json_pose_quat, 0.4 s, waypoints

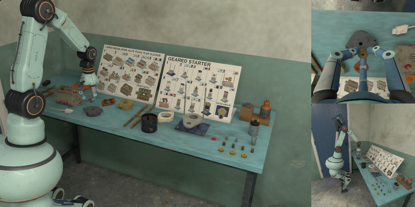R 348 -32 87, 0 0 -100, 47 88 0, 20, tips 0 -18 147, 16 9 146, -15 9 147. Base. Camera -837 -961 783, 81 38 -44, 43 -90 1
{"arm": {"position": [0.348, -0.032, 0.087], "rotation": [0.001, -0.244, -0.970, 0.001], "gripper": 0.020, "thumb": [0.000, -0.018, 0.147], "index": [0.016, 0.009, 0.146], "middle": [-0.015, 0.009, 0.147]}, "base": [0.000, 0.000, 0.000]}

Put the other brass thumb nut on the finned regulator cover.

{"arm": {"position": [0.367, 0.021, 0.107], "rotation": [0.004, 0.057, -0.998, 0.000], "gripper": 0.006, "thumb": [0.000, -0.004, 0.141], "index": [0.000, 0.000, 0.138], "middle": [0.001, -0.002, 0.138]}}
